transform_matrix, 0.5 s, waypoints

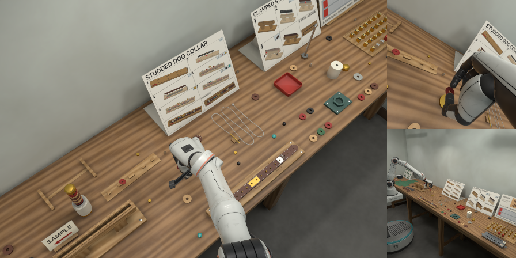R 599 -266 120, 7 -2 -100, 96 -26 8, 6, tips 25 45 155, 25 84 157, 9 62 96, -15 58 84, -31 58 77. Base. Camera 113 120 1361, 39 -36 -85, -68 -73 0
matrix: 0.265 0.962 0.073 0.599 0.964 -0.264 -0.022 -0.266 -0.002 0.076 -0.997 0.120; gripper: 0.006; thumb: 0.025 0.045 0.155; index: 0.025 0.084 0.157; middle: 0.009 0.062 0.096; ring: -0.015 0.058 0.084; little: -0.031 0.058 0.077
base: 0.000 0.000 0.000

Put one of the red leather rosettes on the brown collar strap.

matrix: 0.105 0.992 0.065 0.443 0.995 -0.104 -0.012 -0.369 -0.005 0.066 -0.998 0.082; gripper: 0.000; thumb: 0.025 0.049 0.153; index: 0.026 0.079 0.155; ring: -0.014 0.058 0.085; little: -0.030 0.058 0.077
